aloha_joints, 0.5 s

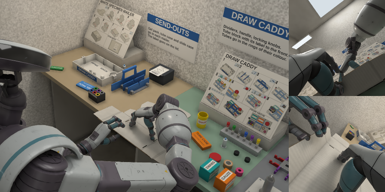R joints 85 22 -70 76 90 -63 -47, 761 72 873, 1 3 -100, 0 100 3, 119, tips 21 -14 151, 30 130 154, 6 131 154. L joints 27 37 -48 120 -81 -55 97, 627 102 929, 94 0 -34, -34 1 -94, 40, tips 21 -24 154, 30 -85 154, 6 -85 154. Torso joints 487. Base. Camera -224 -779 1963, 63 54 -56, 69 -72 7
[0.467, 0.646, -0.836, 2.103, -1.406, -0.957, 1.691, 0.33, 0.021, -0.024, 0.154, 0.030, -0.085, 0.154, 0.006, -0.085, 0.154, 1.476, 0.386, -1.222, 1.325, 1.573, -1.103, -0.824, 1.00, 0.021, -0.014, 0.151, 0.030, 0.130, 0.154, 0.006, 0.131, 0.154, 0.487, 0.000, 0.000, 0.000]

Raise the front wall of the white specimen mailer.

[0.565, 0.603, -0.815, 1.999, -1.352, -0.899, 1.703, 0.21, 0.022, -0.038, 0.151, 0.030, -0.084, 0.154, 0.006, -0.085, 0.154, 1.474, 0.375, -1.239, 1.307, 1.559, -1.107, -0.812, 0.99, 0.025, -0.008, 0.152, 0.030, 0.129, 0.154, 0.005, 0.131, 0.155, 0.486, 0.000, 0.000, 0.000]
